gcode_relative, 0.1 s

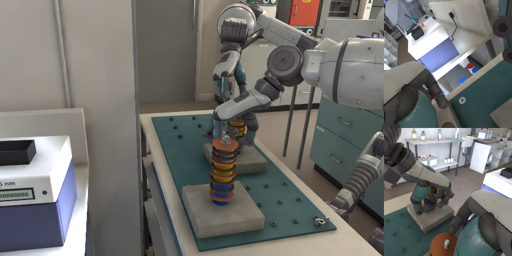R 665 -260 204, -5 42 -90, 99 13 0, 33, tips 21 20 153, 22 94 155, 9 54 82. L 797 -157 137, 1 0 -100, -85 53 -1, 15, tips 24 -33 133, 26 -81 135, 8 -54 91. Camera 1363 349 506, -60 -70 -39, -77 64 3

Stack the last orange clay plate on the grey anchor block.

T1 G91 G1 X-0.1 Y-0.5 Z0.5 A0.0 B0.0 C0.0 S35.5
T1 M100 (thumb) -0.1 -1.5 0.0
T1 M100 (index) 0.0 1.4 0.0
T2 G91 G1 X13.9 Y-11.3 Z-14.7 A-0.2 B-0.1 C0.0 S13.5
T2 M100 (thumb) 0.0 -2.2 -0.2
